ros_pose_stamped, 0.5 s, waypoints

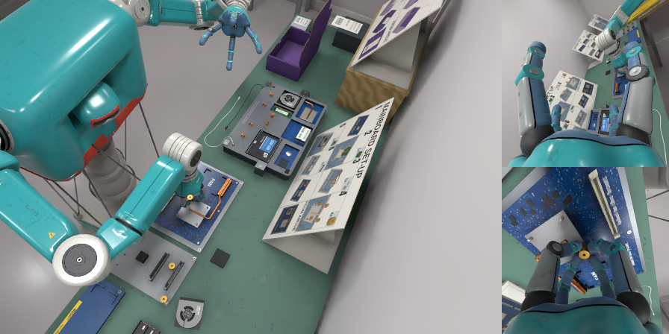R 400 -79 36, 0 -1 -100, -18 98 -1, 18, tips 0 -16 124, 14 0 122, 0 15 123, -16 0 123. L 381 231 315, 31 -95 -7, -95 -31 5, 126, tips 0 73 123, 73 0 123, 0 -73 123, -73 0 123. Base. Camera 662 -440 866, -14 53 -84, 92 37 8
right_pose: {position: {x: 0.4005, y: -0.0792, z: 0.0360}, orientation: {x: 0.088, y: -0.996, z: 0.003, w: 0.003}}
right_gripper: {position: 0.0178}
right_thumb: {thumb_x: 0.0000, thumb_y: -0.0157, thumb_z: 0.1238}
right_index: {index_x: 0.0142, index_y: 0.0000, index_z: 0.1223}
right_middle: {middle_x: 0.0000, middle_y: 0.0155, middle_z: 0.1228}
right_ring: {ring_x: -0.0162, ring_y: 0.0000, ring_z: 0.1232}
left_pose: {position: {x: 0.3805, y: 0.2310, z: 0.3148}, orientation: {x: 0.602, y: -0.416, z: 0.543, w: 0.413}}
left_gripper: {position: 0.1261}
left_thumb: {thumb_x: 0.0000, thumb_y: 0.0727, thumb_z: 0.1231}
left_index: {index_x: 0.0728, index_y: 0.0000, index_z: 0.1231}
left_middle: {middle_x: 0.0000, middle_y: -0.0728, middle_z: 0.1231}
left_ring: {ring_x: -0.0728, ring_y: 0.0000, ring_z: 0.1231}
base: {forward: 0.0000, left: 0.0000, turn_left: 0.000}

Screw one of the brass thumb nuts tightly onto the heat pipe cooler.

right_pose: {position: {x: 0.4003, y: -0.0791, z: 0.0375}, orientation: {x: 0.089, y: -0.996, z: 0.004, w: 0.002}}
right_gripper: {position: 0.0264}
right_thumb: {thumb_x: 0.0000, thumb_y: -0.0195, thumb_z: 0.1233}
right_index: {index_x: 0.0201, index_y: 0.0000, index_z: 0.1226}
right_middle: {middle_x: 0.0000, middle_y: 0.0203, middle_z: 0.1232}
right_ring: {ring_x: -0.0198, ring_y: 0.0000, ring_z: 0.1227}
left_pose: {position: {x: 0.3809, y: 0.2315, z: 0.3141}, orientation: {x: 0.601, y: -0.416, z: 0.543, w: 0.413}}
base: {forward: 0.0008, left: 0.0000, turn_left: 0.000}
